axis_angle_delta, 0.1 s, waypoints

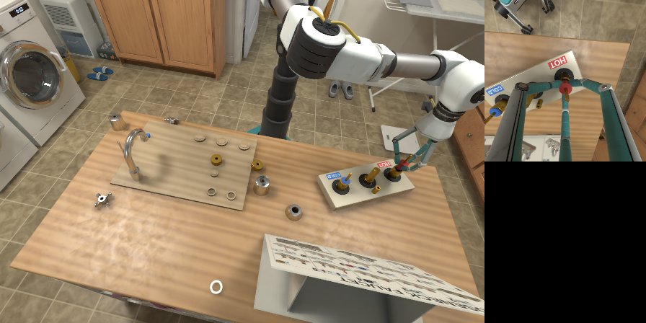R 632 -56 98, 6 2 -100, 94 32 7, 14, tips 0 -13 199, 12 7 200, -12 7 199. Base. Camera 699 -757 698, -47 36 -81, 55 83 5

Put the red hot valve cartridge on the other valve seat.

position: -0.1 0.2 -1.5; gripper: 0.1; thumb: 0.0 0.9 -0.3; index: -1.7 -0.8 -0.7; middle: 1.7 -0.8 -0.7
base: 0.0 0.0 0.0
